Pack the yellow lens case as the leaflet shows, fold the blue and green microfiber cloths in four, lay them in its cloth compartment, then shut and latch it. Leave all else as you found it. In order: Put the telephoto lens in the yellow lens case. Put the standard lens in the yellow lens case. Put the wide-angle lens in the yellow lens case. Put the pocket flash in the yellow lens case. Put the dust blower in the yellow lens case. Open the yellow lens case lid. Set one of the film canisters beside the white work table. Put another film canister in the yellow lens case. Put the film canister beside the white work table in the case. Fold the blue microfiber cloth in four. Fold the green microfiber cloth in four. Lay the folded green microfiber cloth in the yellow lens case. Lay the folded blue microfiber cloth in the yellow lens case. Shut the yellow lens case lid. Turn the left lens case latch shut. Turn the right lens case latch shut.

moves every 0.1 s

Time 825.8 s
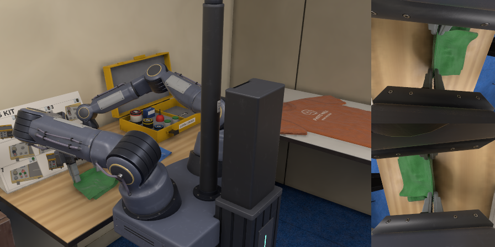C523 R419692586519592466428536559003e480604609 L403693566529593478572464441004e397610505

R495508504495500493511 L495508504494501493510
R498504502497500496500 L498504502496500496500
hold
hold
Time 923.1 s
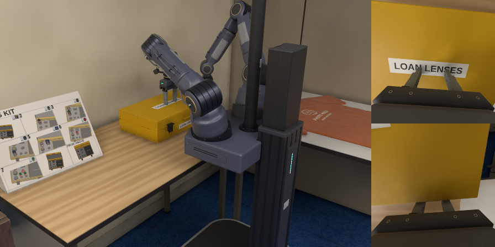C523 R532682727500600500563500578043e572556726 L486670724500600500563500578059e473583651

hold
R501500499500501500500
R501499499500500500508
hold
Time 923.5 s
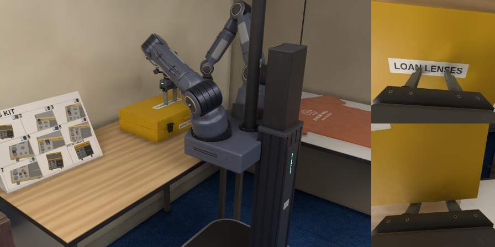C523 R532682728500600500563500578056e572556726 L486670724500600500563500578059e473583651

R501499499500500500504
R501499498501500501500
R502497497502500502506
R505491495502500503500
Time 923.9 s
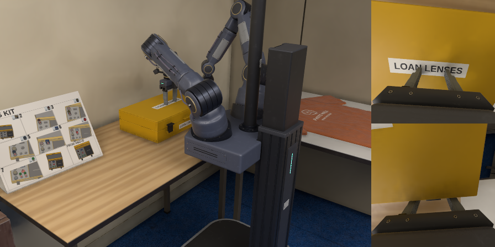C523 R532681727498600501563500578066e572555725 L486670724500600500563500578059e473583651

R508485493503500503506
R511480492503500503500
R511477491503500503504
R509477492502500503500
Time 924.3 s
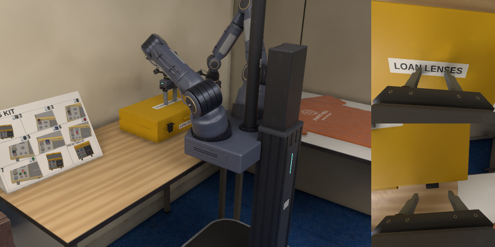C523 R537673724493600506563500578076e580548718 L486670724500600500563500578059e473583651

R506480494502500502500
R503488497
hold
hold
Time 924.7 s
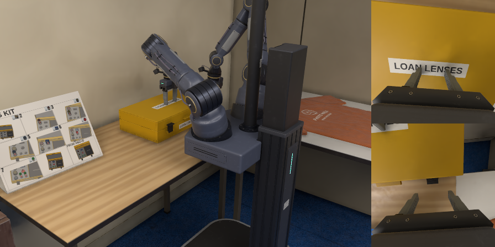C523 R538668722492599507563500578076e585545713 L486670724500600500563500578059e473583651

hold
hold
R502496500500500500503 L500505498
R504492501499500500507 L500499498
R506488502 L499490497e498497497
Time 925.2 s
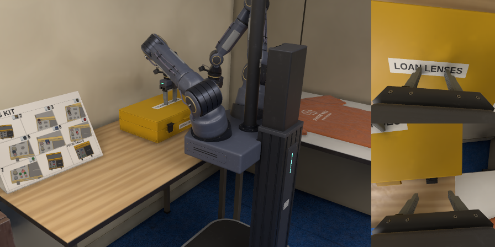C523 R538667723492600506563500578076e587544712 L486669724500600500563500578059e473583651

R507485502500500499512 L499481494500500500508e497492493
R508483502500500499500 L496474482e492482482
R508483503499500499517 L494473469500500500518
R508484504 L490475461
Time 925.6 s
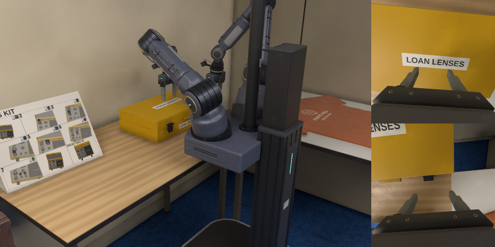C523 R542661725493600505563500578089e593541707 L484660717500600500563500578077e470576644

R508485504499500499508 L490477459500500500509
R509485506 L490478456
R509486507500500499500 L491481456500500500507
R510487508499500498500 L491483455e493480458
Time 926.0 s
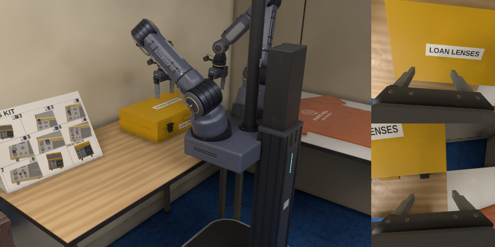C523 R545654727494600504563500578097e598540701 L479651700500600501563500578093e466564627

R510488508499500498505 L491485453499500500504e494482457
R510488509 L491488453
R510489509499500499500 L492490453500500499504
R510489510499500499500 L493492452
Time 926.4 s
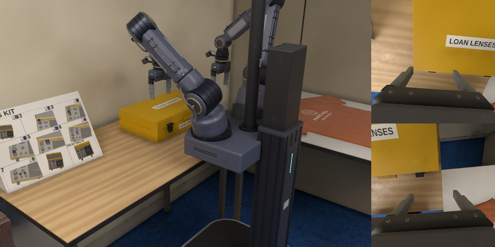C523 R549650731496600502563500578102e600539698 L475646680500600500563500578101e465556609

R510489510499500498505 L492493451499500500504
R510489510 L492493451
R510489510499500499500 L493493453500500500504
R510489510499500499500 L493494452
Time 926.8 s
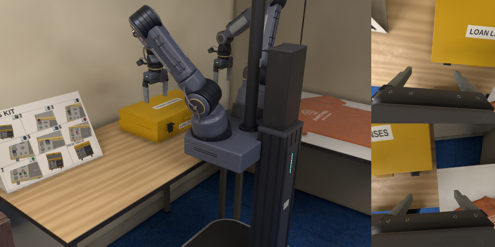C523 R553645736498600501563500578107e602538695 L472643660500600500563500578109e471549590

R510489509499500499503 L493494453
R508491508500500499500 L494495462
R506494506500500499500 L496497474
L498499487
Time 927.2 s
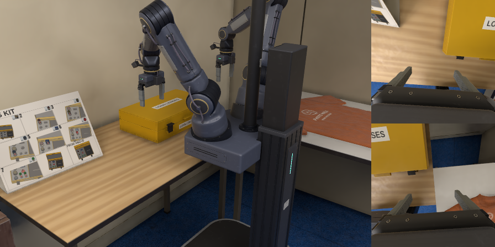C523 R556641739500600500563500578110e602538694 L469641645500600501563500578109e482543577

L500499495499500500500
hold
R501499499
hold
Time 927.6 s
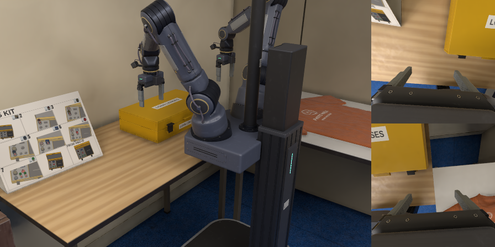C523 R557641740500600500563500578110e602538694 L469641643500600500563500578109e482543577

hold
hold
hold
hold
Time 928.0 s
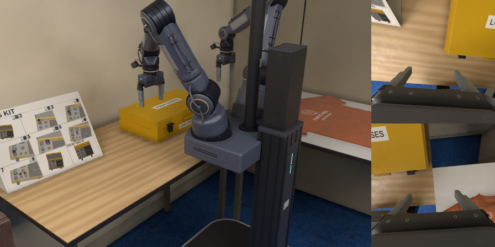C523 R557641740500600500563500578110e602538694 L469641644500600500563500578109e482543577

hold
hold
hold
hold
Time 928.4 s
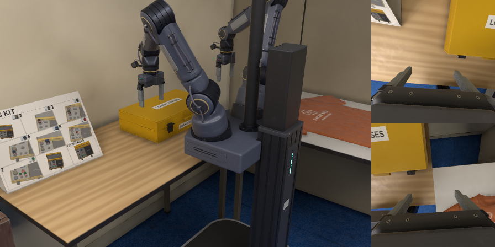C523 R557641740500600500563500578110e602538694 L469641644500600500563500578109e482543577

done
